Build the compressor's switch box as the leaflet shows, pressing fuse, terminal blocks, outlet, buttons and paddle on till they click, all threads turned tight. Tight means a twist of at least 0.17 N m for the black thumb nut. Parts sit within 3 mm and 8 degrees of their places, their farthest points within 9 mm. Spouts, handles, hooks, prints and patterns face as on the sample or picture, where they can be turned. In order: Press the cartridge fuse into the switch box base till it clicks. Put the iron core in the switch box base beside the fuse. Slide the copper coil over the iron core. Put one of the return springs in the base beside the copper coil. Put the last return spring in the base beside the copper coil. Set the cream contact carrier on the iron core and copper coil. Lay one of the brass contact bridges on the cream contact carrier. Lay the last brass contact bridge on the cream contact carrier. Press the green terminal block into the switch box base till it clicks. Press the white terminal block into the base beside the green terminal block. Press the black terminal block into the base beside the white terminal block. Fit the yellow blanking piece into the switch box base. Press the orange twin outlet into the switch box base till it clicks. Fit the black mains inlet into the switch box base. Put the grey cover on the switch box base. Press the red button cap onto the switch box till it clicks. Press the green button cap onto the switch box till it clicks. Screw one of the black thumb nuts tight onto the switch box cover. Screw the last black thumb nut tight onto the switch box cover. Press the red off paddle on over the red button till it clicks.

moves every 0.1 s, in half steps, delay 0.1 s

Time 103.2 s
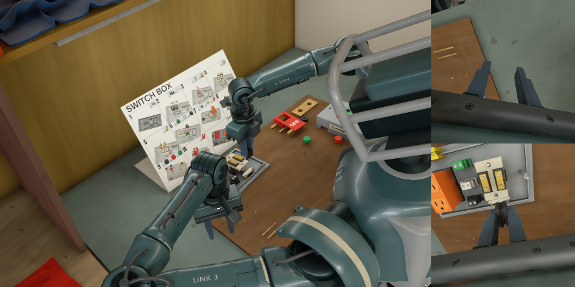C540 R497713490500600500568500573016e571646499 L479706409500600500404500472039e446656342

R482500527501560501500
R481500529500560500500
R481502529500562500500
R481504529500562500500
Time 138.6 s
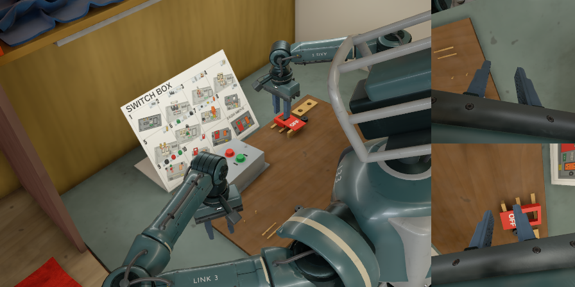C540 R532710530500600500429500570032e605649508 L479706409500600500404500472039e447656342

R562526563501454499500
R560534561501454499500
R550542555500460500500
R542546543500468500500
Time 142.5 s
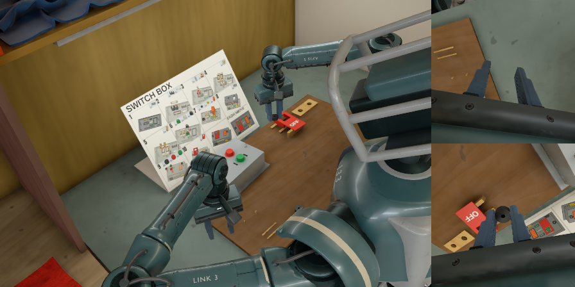C540 R519711522500600500408500461022e590650507 L479706409500600500404500472039e446656342

R431500441500458500500
R434502444500460500500
R443506453500466500500
R454510461500472500500e455498481
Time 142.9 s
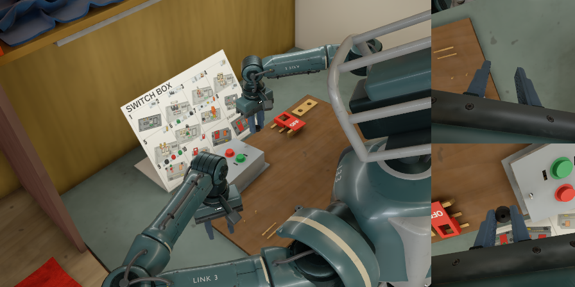C540 R505711511500600500422500437022e580651504 L479706409500600500404500472039e446656342

R469516472499480501500e469500486
R480516483499488501500e484510493
R493510493500494500500e491508497
hold
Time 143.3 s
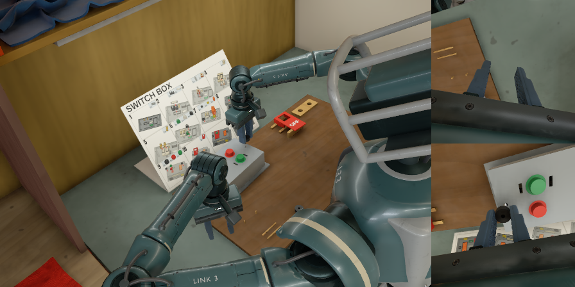C540 R498713505500600500433500425022e572652501 L479706409500600500404500472039e446656342

R500500500
hold
R500500500500496500500
R500502500500472500500
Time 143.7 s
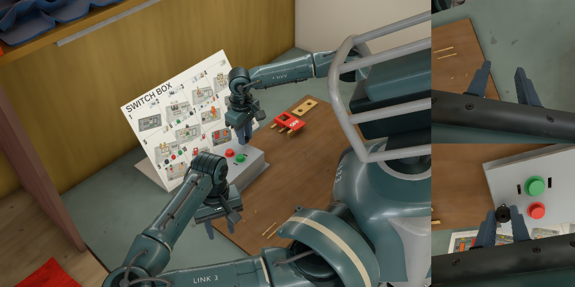C540 R498714504500600500434500425022e572652501 L479706409500600500404500472039e446656342

R500504500500448500500
R500504500500438500500
R500504500500440500500
R500508500500462500500
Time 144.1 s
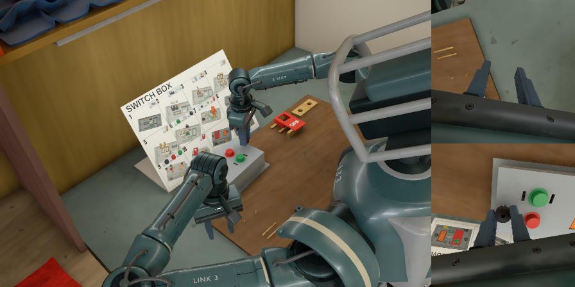C540 R497715504500600500467500405022e572653501 L479706409500600500404500472039e446656342

R500512500
R500514500
R500514500
R499510501
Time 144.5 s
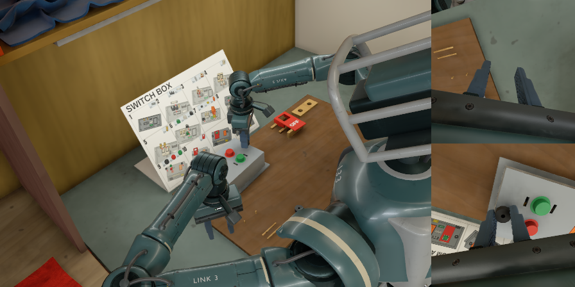C540 R498717504501600500478500402022e572654501 L479706409500600500404500472039e447656342

R499506501500508500500
R500504500500550500500
R500504500500594500500
R500504500500614500500
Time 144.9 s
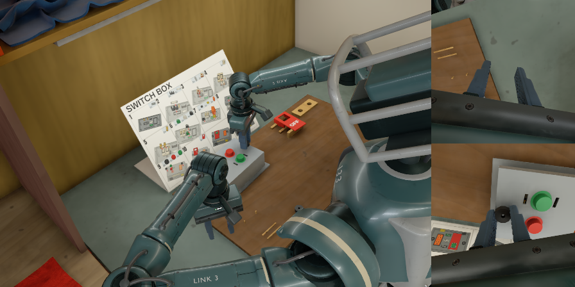C540 R498718504500600500454500411022e572655501 L479706409500600500404500472039e447656342

R500504500500618500500e496490499
R500504500500618500500
R500504500501618499500
R500504500501620499500
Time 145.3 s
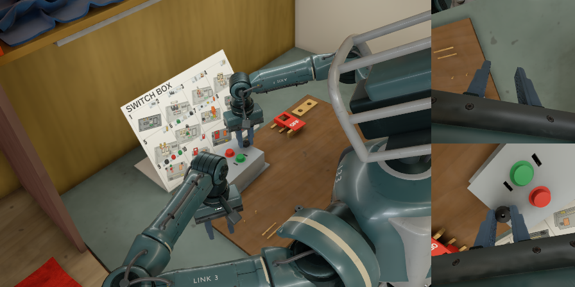C540 R498718504500600500402500480022e572653501 L479706409500600500404500472039e446656342

R500504500500618500500
R500504500500618500500
R499504501500618500500
R497504500500618500500
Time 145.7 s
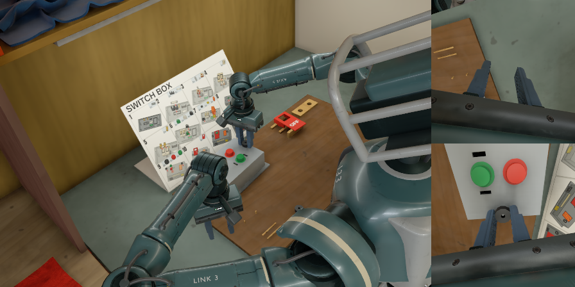C540 R498718504500600500423500564022e572653500 L479706409500600500404500472039e446656342

R499504501500620500500e494490497
R499504501500618500500
R499504501500620500500
R499504501500620500500
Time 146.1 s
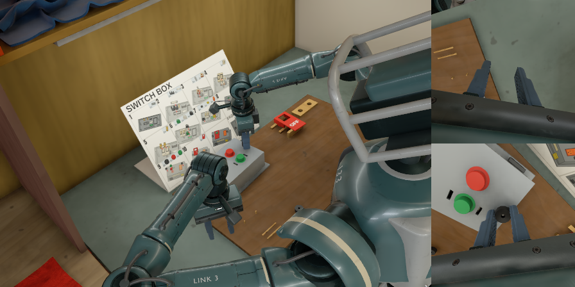C540 R498718504500600500501500600022e571651500 L479706409500600500404500472039e447656342

R499504501500618500500
R499504501500618500500
R499504501500620500500e493488496
R499504501500620500500
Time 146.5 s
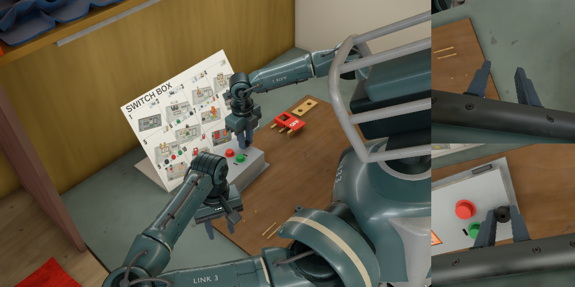C540 R498718504500600500579500561022e571649500 L479706409500600500404500472039e446656342

R499504501500618500500
R500504503500618500500
R500504503500618500500
R500504503500620500500
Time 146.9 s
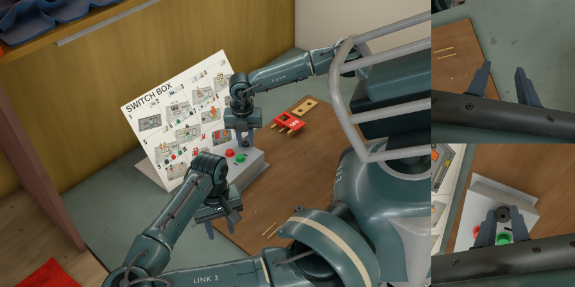C540 R497718504500600500597500478022e570647499 L479706409500600500404500472039e446656342

R500504503500620500500
R500504503500618500500e494486494
R501504501500610500500
R501504501500570500500
